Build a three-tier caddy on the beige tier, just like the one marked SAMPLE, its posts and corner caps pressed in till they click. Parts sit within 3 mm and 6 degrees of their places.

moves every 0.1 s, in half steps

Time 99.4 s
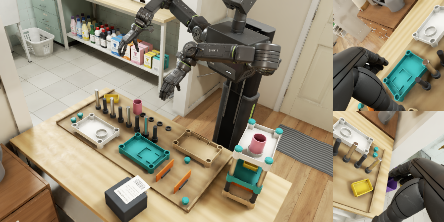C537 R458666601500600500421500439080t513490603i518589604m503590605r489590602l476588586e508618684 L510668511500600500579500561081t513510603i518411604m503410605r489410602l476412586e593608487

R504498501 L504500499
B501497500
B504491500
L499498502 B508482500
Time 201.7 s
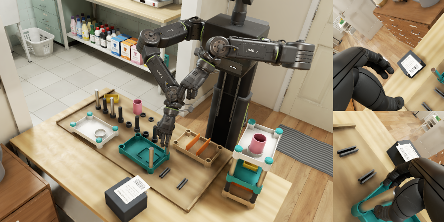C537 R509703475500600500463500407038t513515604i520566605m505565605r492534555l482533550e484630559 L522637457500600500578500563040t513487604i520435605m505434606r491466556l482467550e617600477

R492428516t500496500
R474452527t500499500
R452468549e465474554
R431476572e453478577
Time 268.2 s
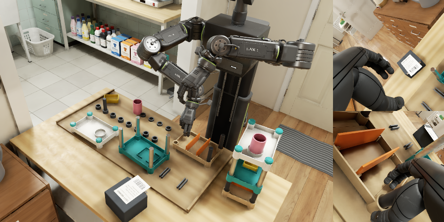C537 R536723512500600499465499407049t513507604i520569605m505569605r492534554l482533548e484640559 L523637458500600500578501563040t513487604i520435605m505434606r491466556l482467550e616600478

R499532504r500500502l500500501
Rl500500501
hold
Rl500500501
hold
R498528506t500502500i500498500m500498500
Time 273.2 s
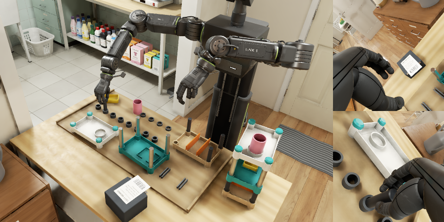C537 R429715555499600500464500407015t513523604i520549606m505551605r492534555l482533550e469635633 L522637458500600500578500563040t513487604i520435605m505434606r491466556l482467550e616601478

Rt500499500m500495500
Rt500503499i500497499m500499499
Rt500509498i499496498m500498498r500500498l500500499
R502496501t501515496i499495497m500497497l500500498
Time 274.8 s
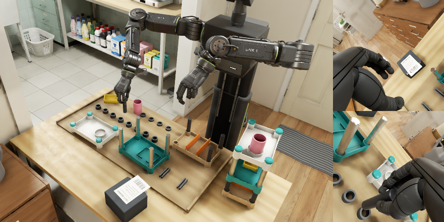C537 R460698534499600500456500410011t513524604i520547606m505550605r492534548l482534544e468631627 L522637458500600500578500563040t513487604i520435605m505434606r491466556l482467550e616601478

R609480427500510500500e485490406
R609482427498508499500e490488399
R611482428498508499500e495486391
R610484430499508497500e504490381
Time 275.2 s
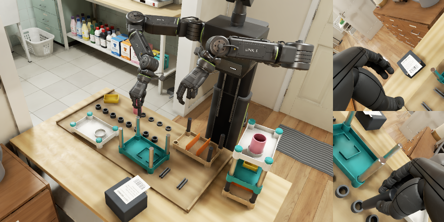C537 R479695521499600500451500413011t513524604i520547606m505550605r491535548l482534543e466630610 L522637458500600500578500563040t513487604i520435605m505434606r491466556l482467550e616601478

R610486430501508498500
R610488430500508500500
R611488428498508499500
R611490428498508499500e545486367
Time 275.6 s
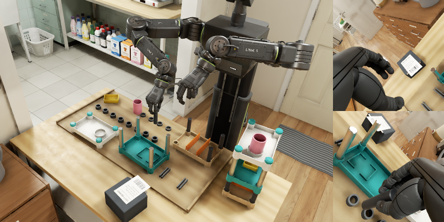C537 R498693508500600500446500416011t513524604i520547606m505550605r491535548l482534543e468629588 L522637457500600500578500563040t513487604i520435605m505434606r491466556l482467550e616601478

R608494429498508499500e561464364
R603498433500508500500e573442371
R583504448500508500500e571450395
R558508465e553474429
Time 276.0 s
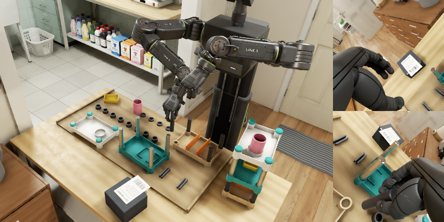C537 R516693496500600500442500418011t513524604i520547606m505550605r491535548l482534543e480621566 L522637457500600500578500563040t513487604i520435605m505434606r491466556l482467550e616601478

R532506481
hold
hold
R501500504
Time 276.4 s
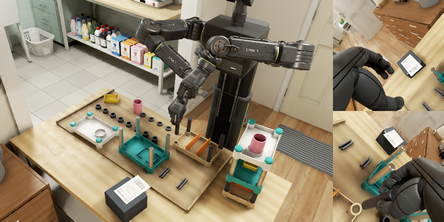C537 R520694493500600500441500419011t513524604i520547606m505550605r491535548l482534543e483620561 L522637457500600500578500563040t513487604i520435605m505434606r491466556l482467550e616601478

hold
R502502501
R503514499503502503500
R503528497507502504500
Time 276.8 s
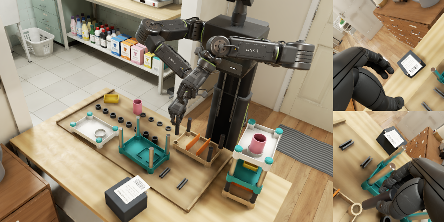C537 R520695493500600500441500419011t513524604i520547606m505550605r491535548l482534543e484621561 L522637457500600500578500563040t513487604i520435605m505434606r491466556l482467550e616601478

R505544497
R503552499
R502546501
R501534503e505520491
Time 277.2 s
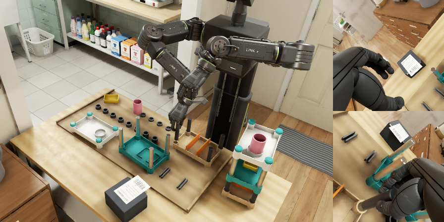C537 R520703492498600503440501420011t513524604i520547606m505550605r491535548l482534543e486626558 L522637457500600500578500563040t513487604i520435605m505434606r491466556l482467550e616601478

R501520503e507510492
R501514503
R499512502
R499512502t502512497i498493497r500501499l500501499
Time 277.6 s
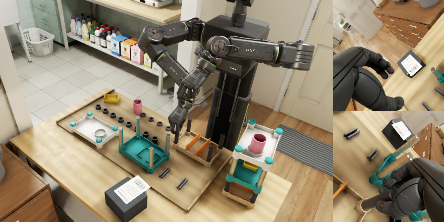C537 R521707492498600503441501420011t513524604i520547606m505550605r491535548l482534543e486628557 L523637457500600500578500563040t513487604i520435605m505434606r491466556l482467550e616601478

R499514504
R501514504
R501510503
hold
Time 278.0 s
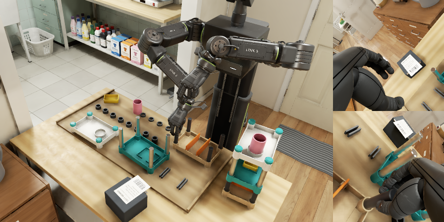C537 R520709493498600503441501420011t513524604i520547605m505549605r491535547l482535542e486629557 L522637457500600500578500563040t513487604i520435605m505434606r491466556l482467550e616601478

hold
hold
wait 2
R499500504
R498500506
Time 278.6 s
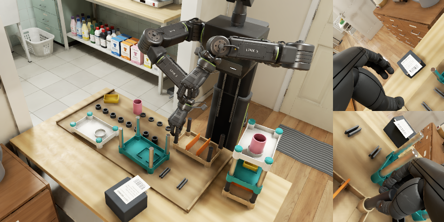C537 R520709492498600503441501420011t513524604i520547605m505549605r491535547l482535542e486630557 L522637457500600500578500563040t513487604i520435605m505434606r491466556l482467550e616601478

hold
hold
hold
R499508502498500499500t501510497i499495498m500496498r500501500
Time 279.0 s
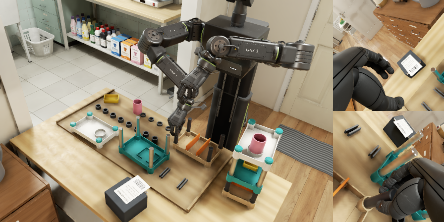C537 R520710493498600503441501420011t513524604i520547605m505549605r491535547l482535542e486630557 L522637457500600500578500563040t513487604i520435605m505434606r491466556l482467550e616601478

R499518504496500499500t500503499i500498499m500499499r500501500
R499532504495500496500t500499500i500501500m500501500r500499500
R499546504t500499500m500502500r500499500
R497548497t500498500i500502500m500502500
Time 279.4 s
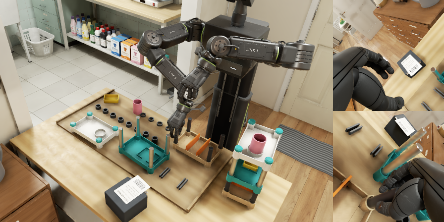C537 R520714493500600501441500420014t513523604i520548605m505551605r492535547l482535542e485633557 L523637457500600500578500563040t513487604i520435605m505434606r491466556l482467550e616601478

R497542495498500499500t500498500i500503500m500502500e510524491
R499536497t500495500i500508500m500507500r500500501l500499501
R498530499t500490500i500515500m500512500r500499503l501498502
R500528500t500487500i500518500m500515500r500499506l500499503
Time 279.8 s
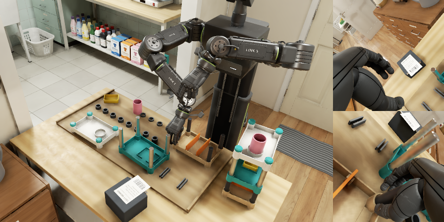C537 R519721492500600500441500420027t513517604i520556605m505558605r492535548l482534543e487637556 L522637457500600500578500563040t513487604i520435605m505434606r491466556l482467550e616601478

R500526500t500491500i500513500l500499503
R501526503t500497500l500499505
R501530504m501502500r500500502
R500530506r500500502
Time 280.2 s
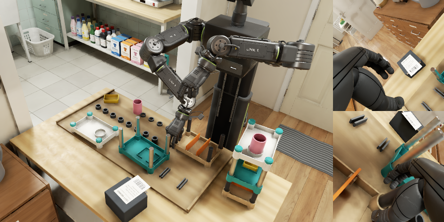C537 R520723491500600499441499420046t513510604i520569605m505568605r492534553l482533549e487639556 L523637458500600500578501563040t513487604i520435605m505434606r491466556l482467550e616601478

hold
Rr500500502
Rr500500501
R500528506
R500526506t500503500i500497500m500498500l500500501
R500510506t500505500i500498500
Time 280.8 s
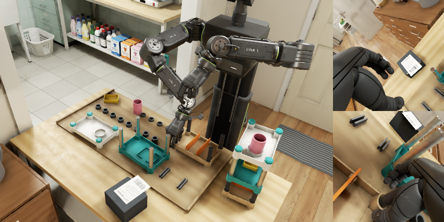C537 R520723491500600499441500420044t513511604i520567605m506568605r492534555l482533550e487640556 L523637458500600500578500563040t513487604i520435605m505434606r491466556l482467550e616601478

R500490506t500502500i500498500
R499458504t500503500i500498500m500498500l501500500e495466503
R501424504t500499500i500499500m500499500
R503400503
